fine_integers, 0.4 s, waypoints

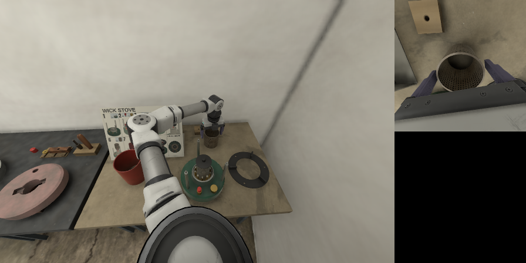R 796 -110 82, 1 0 -100, 21 -98 0, 110. Base. Camera 251 -3 666, 70 -3 -71, -4 -100 0
79561,-11015,8199,-31235,-3322,-110,11000,0,0,0

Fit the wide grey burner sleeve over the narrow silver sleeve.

79572,-11010,8208,-31174,-3308,-67,8600,-51,22,1
